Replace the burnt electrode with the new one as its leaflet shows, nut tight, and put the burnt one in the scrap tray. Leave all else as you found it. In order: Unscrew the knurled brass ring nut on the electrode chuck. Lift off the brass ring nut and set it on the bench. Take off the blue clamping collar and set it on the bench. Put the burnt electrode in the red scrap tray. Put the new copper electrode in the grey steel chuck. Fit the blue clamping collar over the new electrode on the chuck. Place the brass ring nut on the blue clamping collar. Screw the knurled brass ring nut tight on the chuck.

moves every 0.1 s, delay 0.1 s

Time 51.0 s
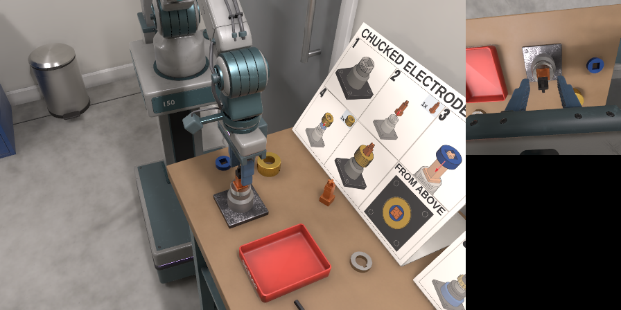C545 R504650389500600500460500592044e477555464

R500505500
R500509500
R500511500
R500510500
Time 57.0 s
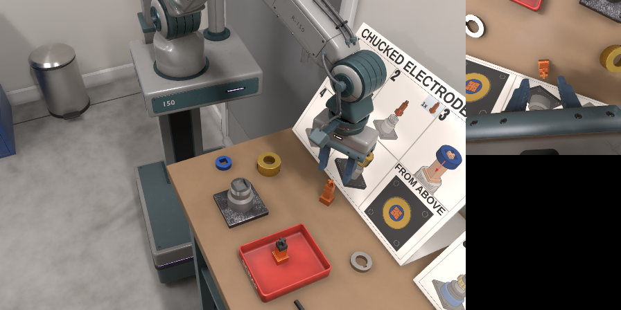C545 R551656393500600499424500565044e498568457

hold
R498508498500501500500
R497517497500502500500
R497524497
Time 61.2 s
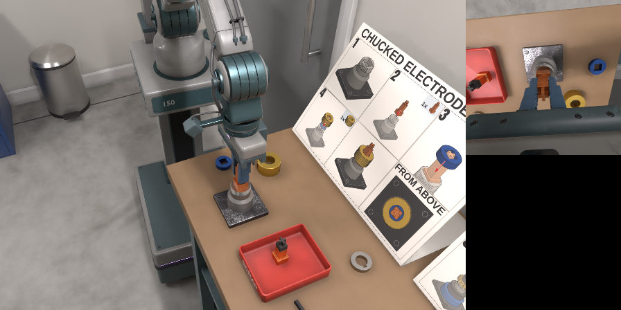C545 R503652388500600500460500592016e478555463

R500506500
R500505500
R500504500
R500502500
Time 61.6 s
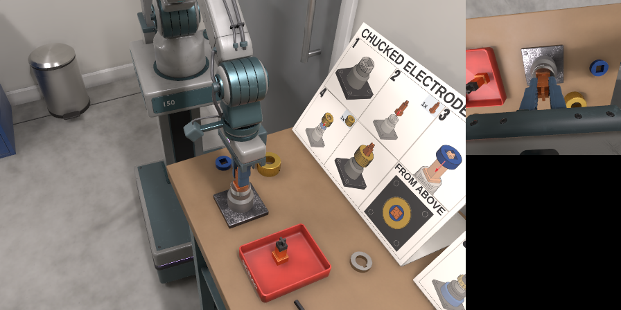C545 R503655388500600500460500592016e478556462

hold
hold
R500501500500500500522
hold
hold
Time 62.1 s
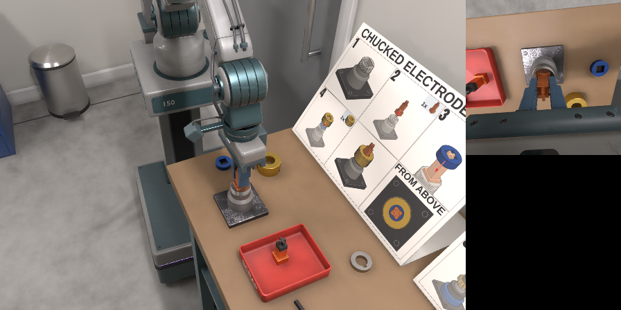C545 R504655388500600500460500592038e478556462

hold
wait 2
R500491500
R500481500500500500524
R500468500
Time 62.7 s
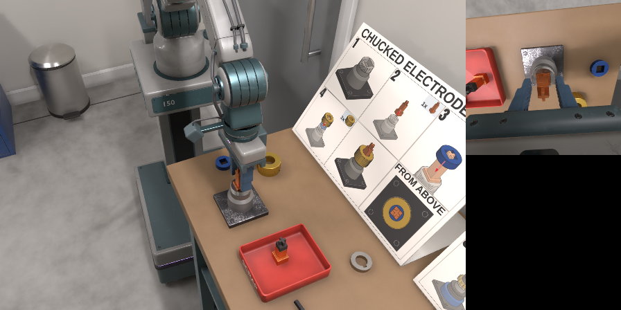C545 R504654388500600500460500592038e478556463

R499461503
R495468517
R489482533
R486493544
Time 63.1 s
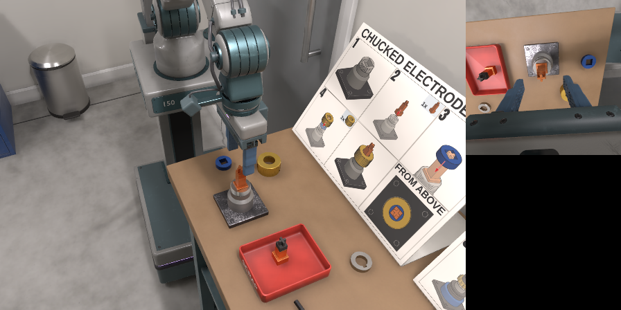C545 R502640393500600500460500592062e475549473

R485500546
R486510544
R487520540
R491532529
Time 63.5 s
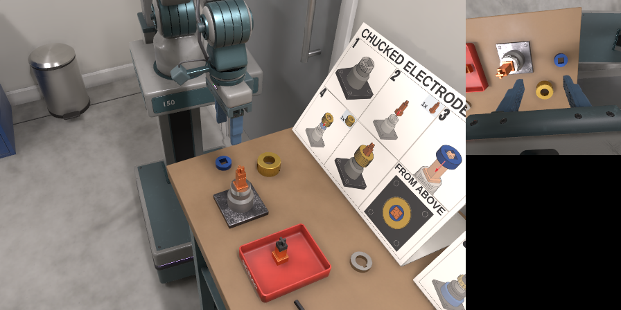C545 R496642412500600499460501592062e471542487

R494542518
R497547508501499500500
R499545502
R500535500
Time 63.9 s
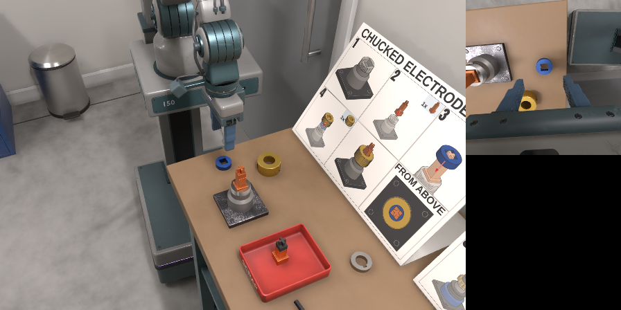C545 R494659418500600500459500591062e472545480

R500524500
R500512501
hold
hold
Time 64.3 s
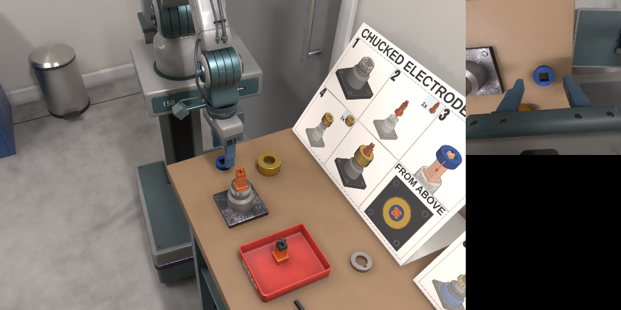C545 R494668418500600500459500591062e473547476

hold
R500506500
R500513500
R499516500
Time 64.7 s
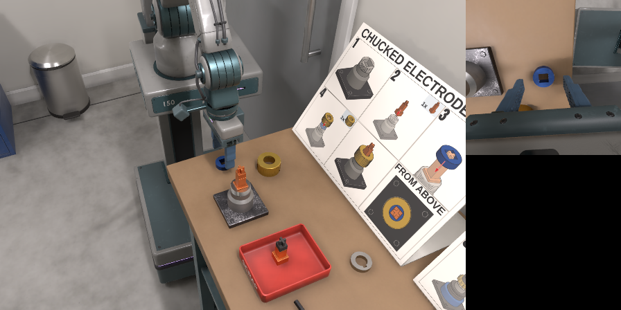C545 R494670419500600500459500591062e474547476

R499514500
R500509500
hold
hold
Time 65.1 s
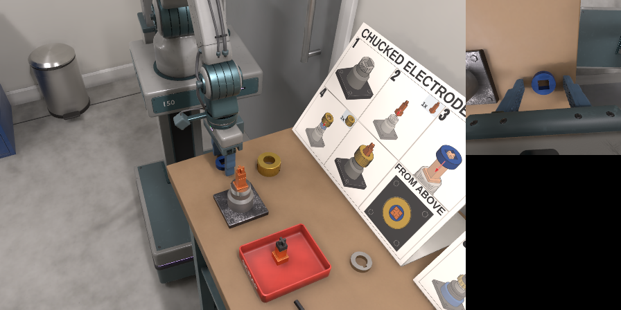C545 R494675418500600500459500591062e475549472

R499499501500501500460
R499500501500501500460
R500500500500500500471
hold
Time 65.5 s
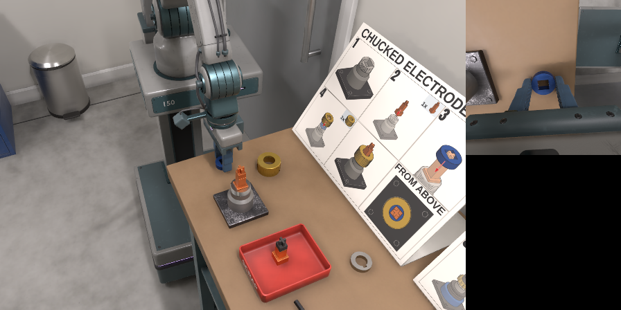C545 R494675418500600500460500592037e475549472

hold
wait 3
R500491500
R500480500
R500466500
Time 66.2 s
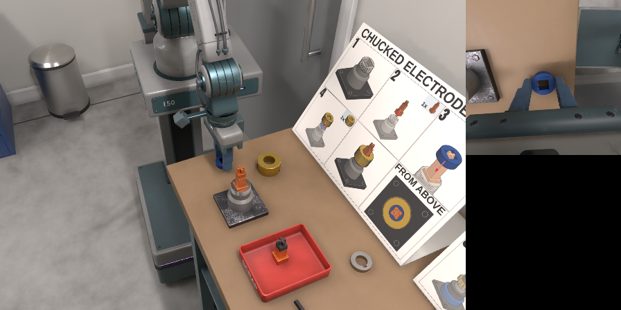C545 R494671418500600500460500592037e474548475

R500455500
R500449498
R501450495
R505454485
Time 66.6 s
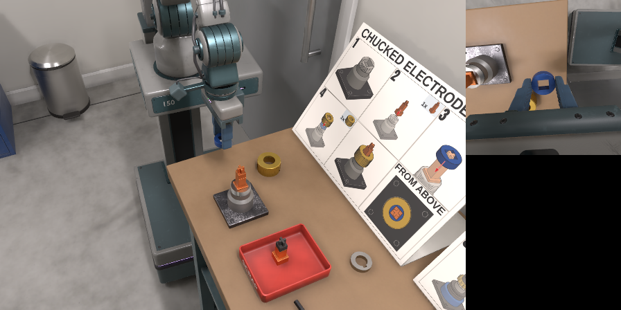C545 R494651418500600500460500592037e470542486

R509461474
R512475463
R514487455
R515496451
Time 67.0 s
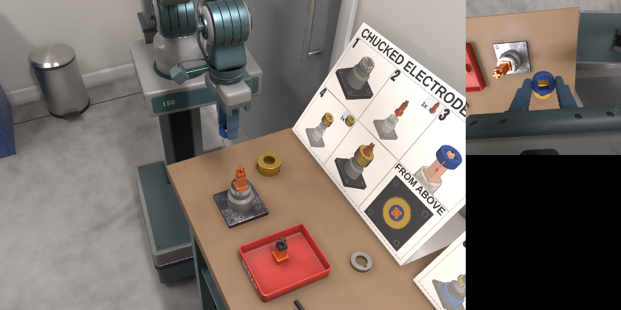C545 R499639404500600500460499591037e472545479

R515500454
R511506467e512517473
R506510481
R502508492
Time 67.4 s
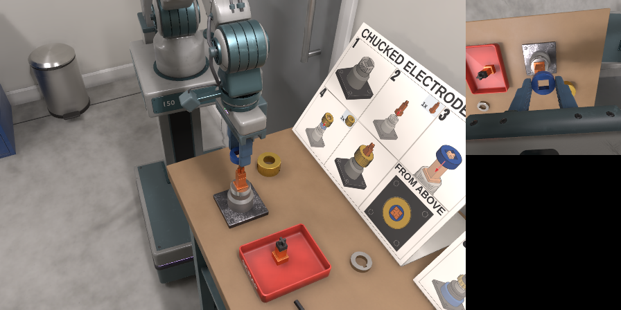C545 R503640390500600501460499591037e476551469

hold
R500500500
hold
hold
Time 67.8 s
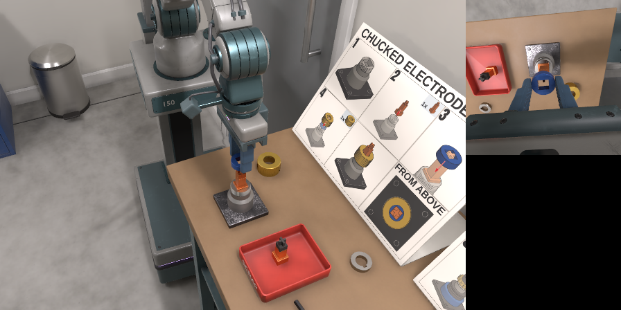C545 R503642388500600500460500592037e477553466

hold
R499504501
R499508501500501500500
R499510500
R500509500
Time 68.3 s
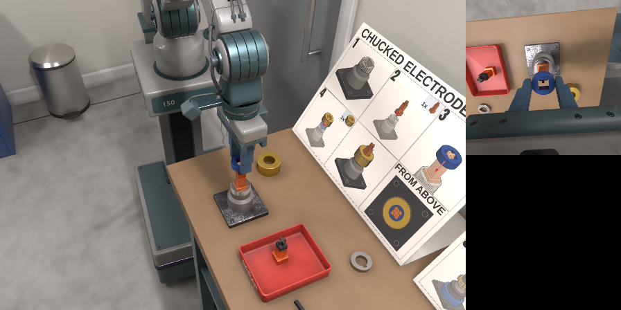C545 R503644389500600500460500592037e477553466

R500509500
R500509500
R500512500
R500515500
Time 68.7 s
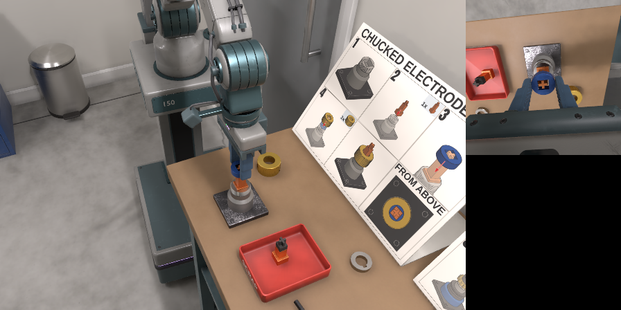C545 R503648388500600500460500592037e477554464

R499516501
R499514500
R500511500
R500508500
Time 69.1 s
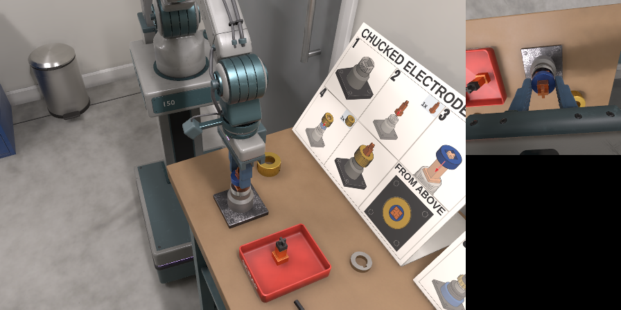C545 R503654388500600500460500592037e478556462

hold
hold
hold
R500500500500500500522
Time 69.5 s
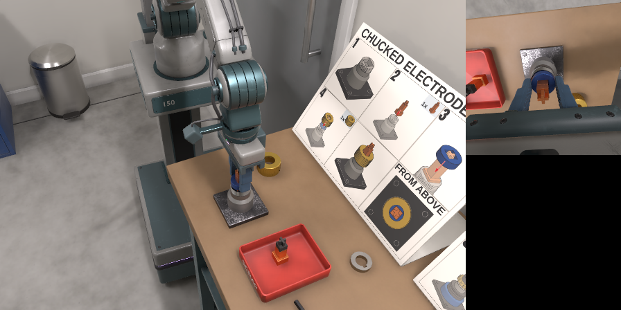C545 R503656388500600500460500592037e478556462

hold
hold
hold
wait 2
R500491500500500500523
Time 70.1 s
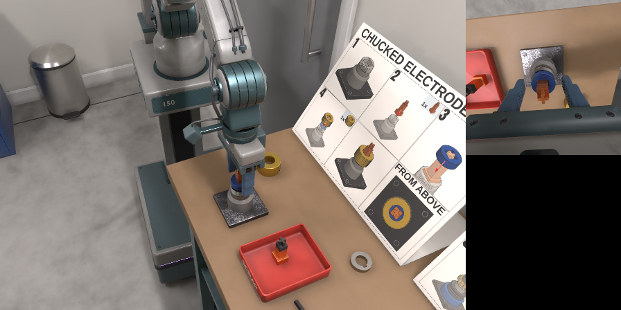C545 R503656388500600500460500592059e478556462

R501481501
R502468504
R505462509
R514472522
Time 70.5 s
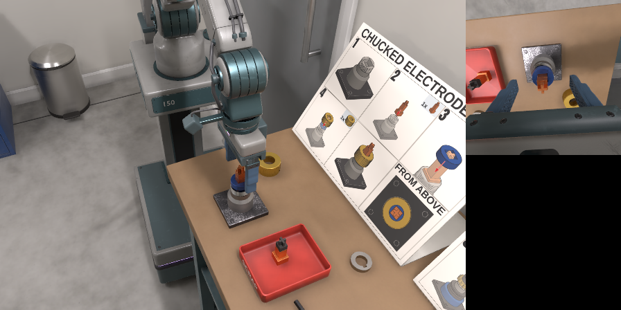C545 R504646389500600500460500592082e477552467

R522487535
R527499542
R526505542
R523517537
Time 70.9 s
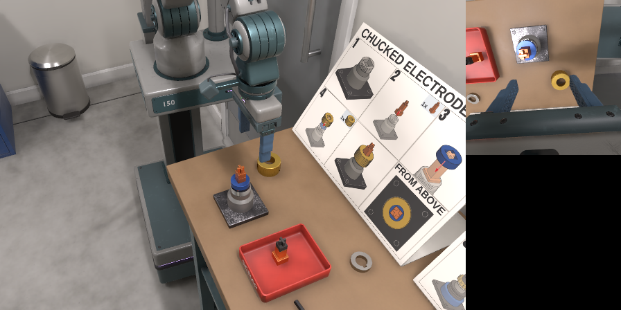C545 R513642404500600500460500592082e478547478

R519529530
R512540519
R505543510
R501536504
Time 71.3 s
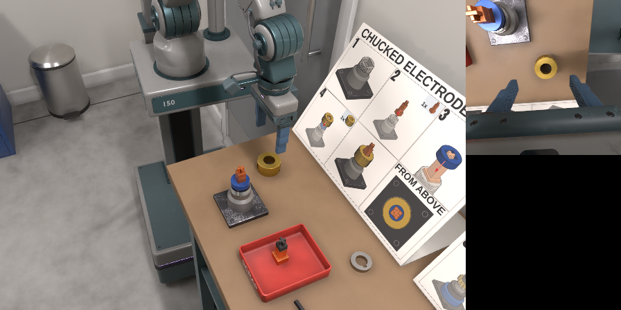C545 R520655415500600500461500592082e482548476

R500525501
R500513500
hold
hold
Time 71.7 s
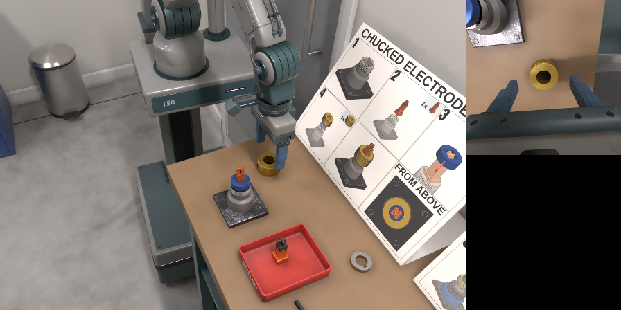C545 R520664415500600500460500592082e484551473

hold
R500505500
R500512501
R500518501
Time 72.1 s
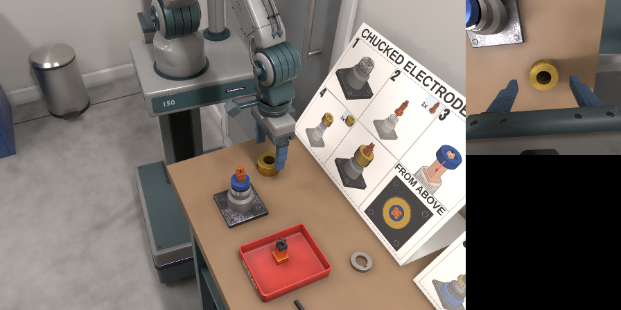C545 R520665415500600500460500592082e484551473

R500519500
R500517500
R500514500
R500508500
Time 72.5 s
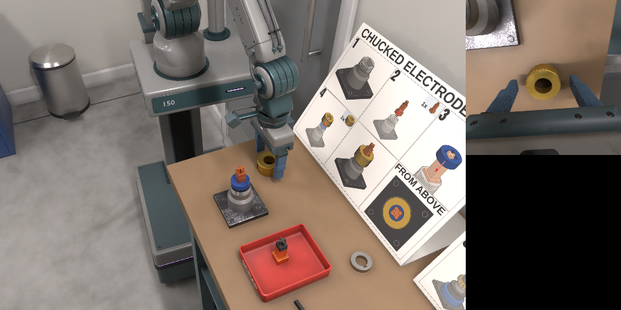C545 R520673415500600500460500592082e486554468

hold
hold
R500500500500500500460
R500500500500500500460
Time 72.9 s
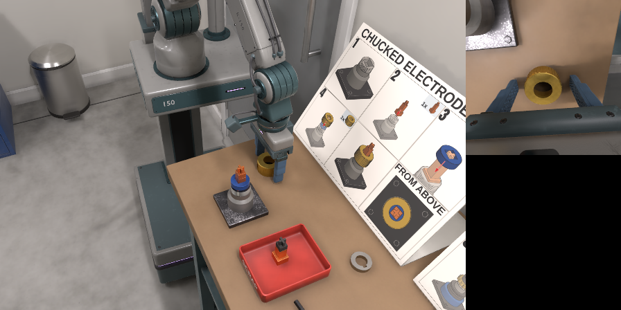C545 R520675415500600500460500592082e486554468

R500500500500500500461
hold
hold
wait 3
R500491500
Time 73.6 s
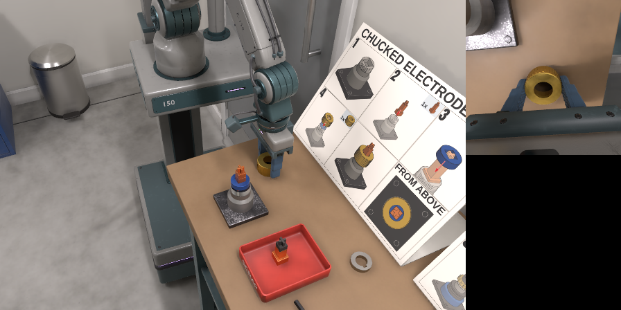C545 R520675415500600500460500592052e486554468

R500481500
R499467500
R499456499500499500500
R498451496500495500500
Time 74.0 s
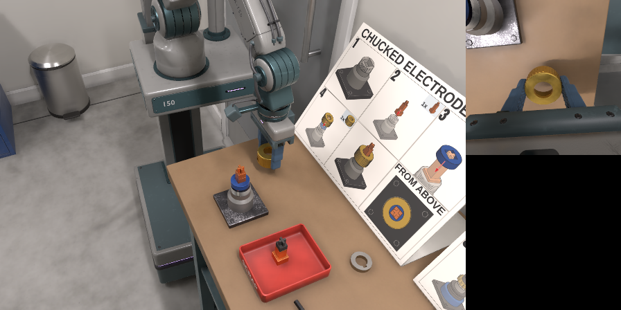C545 R520665415500600500460500592052e484551472

R496451493500490500500
R492454486500481500500e490492512
R489459480500472500500
R485471474500462500500
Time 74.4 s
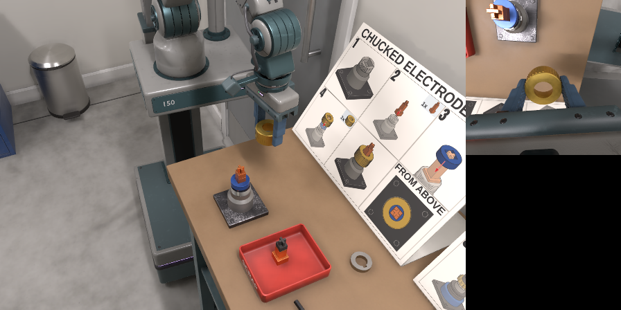C545 R517643410500600500437500578052e478546479

R481482469500456500500
R479492467500453500500
R480497467499453500500
R482500470499456500500
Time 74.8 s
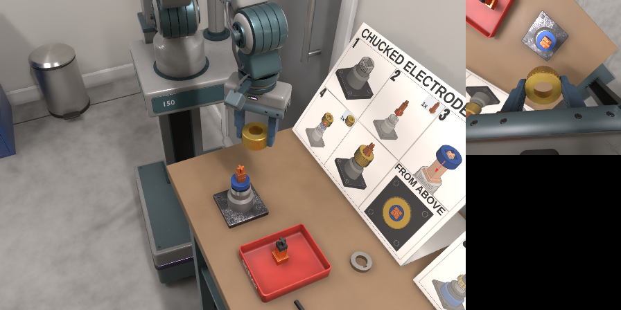C545 R509638397500600500403500522052e473549471

R484501474500461500500
R489505482500473500500
R494509490500485500500
R498507497499494500500
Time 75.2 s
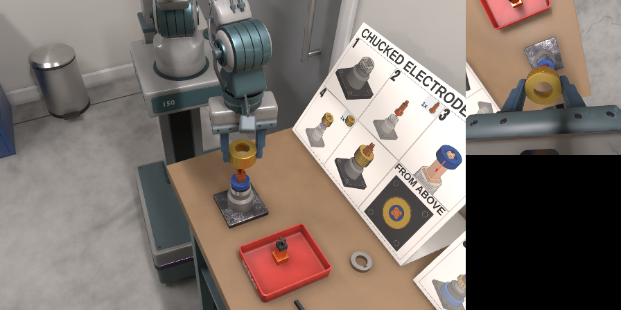C545 R504640389500600500402500481052e470553465

hold
hold
R500499500500500500500
R500500500500499500500
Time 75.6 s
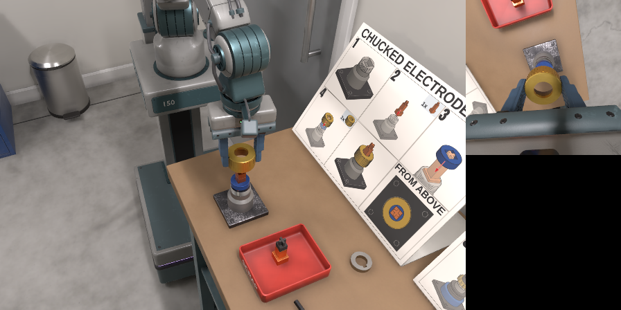C545 R503641389500600500402500479052e470553464

R499503501500495500500
R499508501500492500500
R499514501500494500500
R499518500
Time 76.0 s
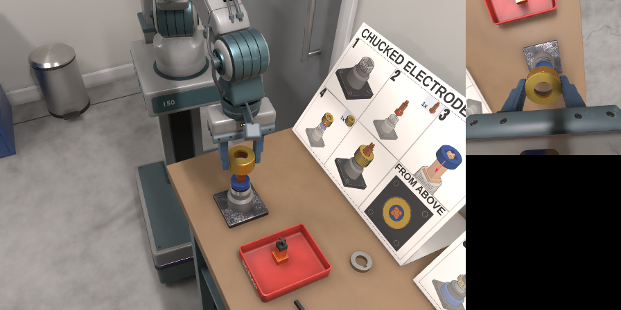C545 R503644389500600500404500472052e469553464

R500519501e495506491
R500519500
R499517500
R500516501
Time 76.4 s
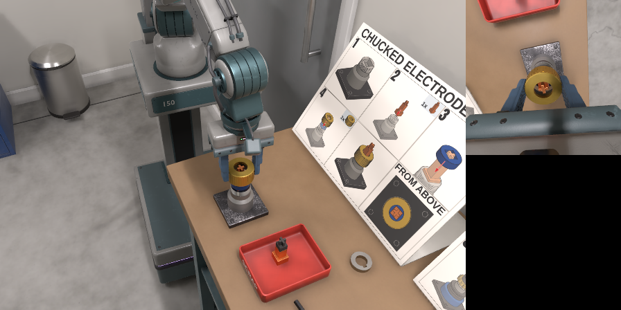C545 R503653389500600500404500471052e468556460

R500512501e495505492
R500508500e492505493
Re495503496
hold
